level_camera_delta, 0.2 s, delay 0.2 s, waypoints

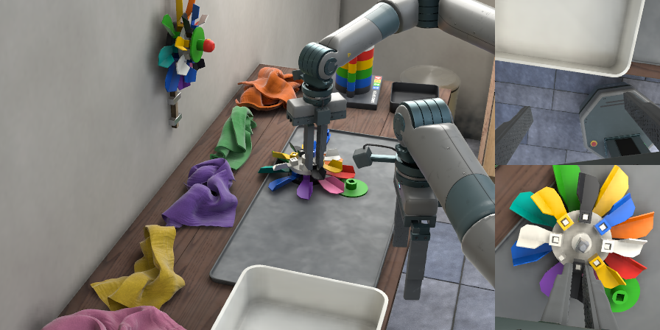R 158 983 1681, 0 100 0, 95 0 31, 15. L 258 821 1074, 0 100 0, 3 0 100, 128. Camera 1048, 0 51 86, 100 0 0

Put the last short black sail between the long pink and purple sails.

R500499500500500500510 L500500500500500500500
